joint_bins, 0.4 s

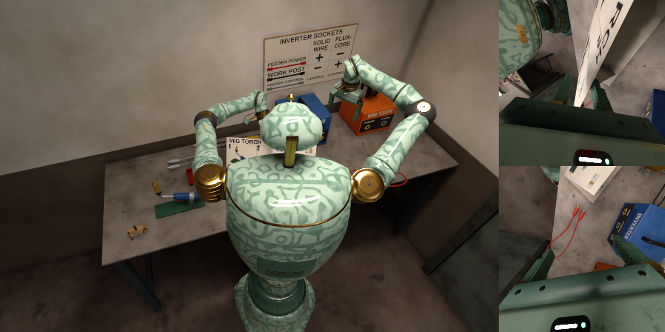R joints 126 44 -106 90 -107 118 -135, 483 -255 1238, 0 1 -100, 65 76 1, 110. L joints 95 17 -98 68 -85 107 -75, 456 40 1077, -50 -32 -81, 86 -5 -51, 36. Torso joints 400. Base. Camera -541 67 2020, 67 5 -74, 5 -100 -3

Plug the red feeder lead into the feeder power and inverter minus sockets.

128 128 128 128 128 128 128 255 127 128 128 130 128 126 130 0 128 128 128 128
